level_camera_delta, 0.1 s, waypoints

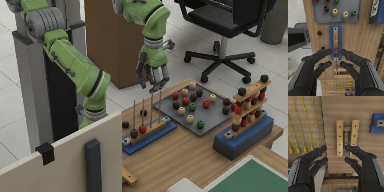R -113 892 988, 0 100 1, 73 -1 68, 46, tips 18 -31 146, 18 31 147, -18 31 147, -18 -31 147. L 48 811 1247, 0 100 -1, 65 -1 -76, 22, tips 19 19 147, 18 -19 147, -18 -19 146, -18 19 146. Base. Camera 1019, 1 57 82, 100 -3 0

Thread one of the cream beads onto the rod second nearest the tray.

R500500500499501500501t500500500i500501501m500501501r500500501 L555505552501511500499t500500500i500500500m500499500r500500500 B500500500
